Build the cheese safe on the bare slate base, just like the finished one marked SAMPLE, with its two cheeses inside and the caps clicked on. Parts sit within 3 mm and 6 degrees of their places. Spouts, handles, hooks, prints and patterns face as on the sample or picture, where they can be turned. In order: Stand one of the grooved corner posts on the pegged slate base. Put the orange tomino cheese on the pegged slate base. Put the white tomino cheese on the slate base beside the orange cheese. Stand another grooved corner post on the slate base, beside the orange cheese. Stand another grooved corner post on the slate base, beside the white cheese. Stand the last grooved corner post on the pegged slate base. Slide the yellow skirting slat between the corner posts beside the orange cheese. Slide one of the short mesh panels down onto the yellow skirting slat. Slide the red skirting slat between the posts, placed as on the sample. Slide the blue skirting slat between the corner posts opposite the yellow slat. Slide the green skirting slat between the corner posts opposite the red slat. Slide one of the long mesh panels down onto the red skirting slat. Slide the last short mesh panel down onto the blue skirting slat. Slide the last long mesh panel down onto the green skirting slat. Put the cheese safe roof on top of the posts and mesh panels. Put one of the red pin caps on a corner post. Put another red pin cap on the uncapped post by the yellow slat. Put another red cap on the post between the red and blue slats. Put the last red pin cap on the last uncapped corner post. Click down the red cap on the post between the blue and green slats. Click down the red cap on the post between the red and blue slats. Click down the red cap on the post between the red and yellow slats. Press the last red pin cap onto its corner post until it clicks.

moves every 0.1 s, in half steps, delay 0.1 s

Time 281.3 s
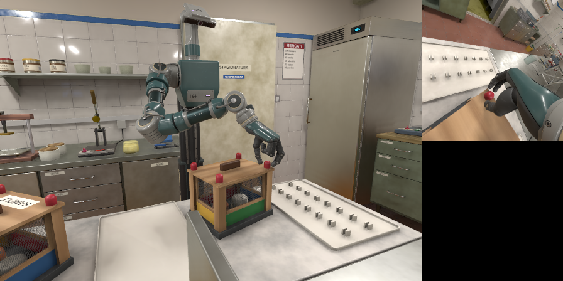C511 R542548428501600500590499456030t515524624i524569626m506568625r490541562l479539556e441522455

R503462502t500501500l500500502
R501468503
R502478504
Ri499500500
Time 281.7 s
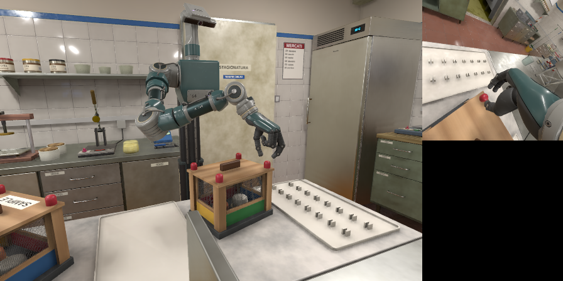C511 R542541428501600500590499456029t515525624i524569626m506569625r490540566l478539559e442519453

Rl501500501
R501500503
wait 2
Rt515506500i501510501m500505502r500500502
Rt539524492i503535497m500524504r500500516l500499504
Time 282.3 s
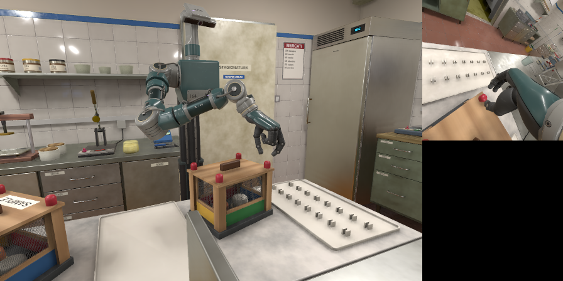C511 R542540428501600500590499456029t515525624i523569626m506569625r490540566l479539560e442518453

Rt550543477i503561482m499558496r496526548l496507529
Rt536557462i502559474m498570482r492577547l487540544
Rt503559455i500538476m498555475r492598517l478575525
Rt486540469i500515486m499524484r497575488l481574498
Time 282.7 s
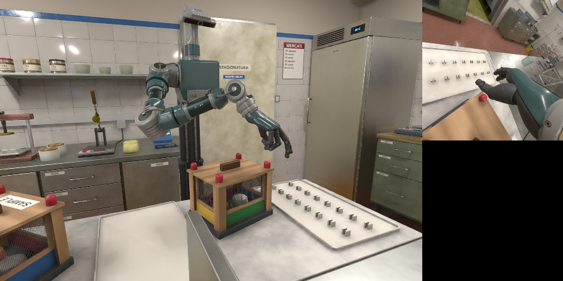C511 R542540428501600500590499456046t568564605i527627612m506623624r486564615l476546590e442518453

Rt490518485i500501498m499510491l493539488
Rt496502499i496489510m499497503r500510492l499512492
Rt500486509i491463523m499460519r501481511l501495503
Rt490472513i492432523m500411506r503433514l507464513
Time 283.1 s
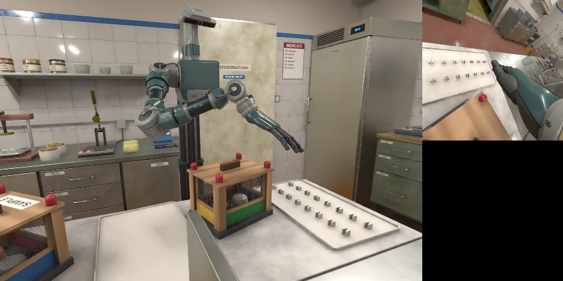C511 R542540428501600500590499456026t558602575i525636606m504649606r483640603l457615592e442518453

Rt478459509i496424511m502406469r507405482l517430495
Rt468457497i499450501m503439449r506427454l518434469
Rt477469494i499478497m502480462r504467451l506460459
Rt486484494i499495499
